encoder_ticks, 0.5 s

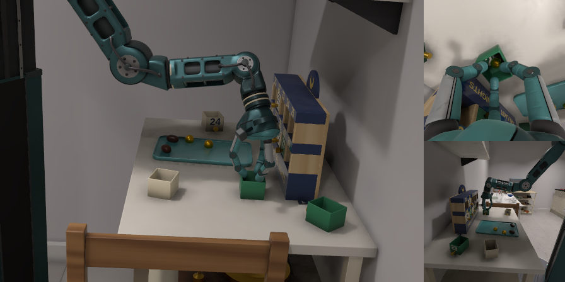R joints -26 28 71 -33 -76 -123, 549 163 58, 0 0 -100, -87 50 0, 28, tips 0 -23 153, 18 10 152, -20 12 153. Torso joints 783. Base. Camera 1025 -971 583, -43 83 -35, 87 48 7
1754,2363,2861,1673,1179,650,28,0,-23,153,18,10,152,-20,12,153,783,0,0,2048

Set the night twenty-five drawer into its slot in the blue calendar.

1754,2352,2919,1679,1139,624,83,0,-52,153,44,26,153,-44,26,153,783,0,0,2048
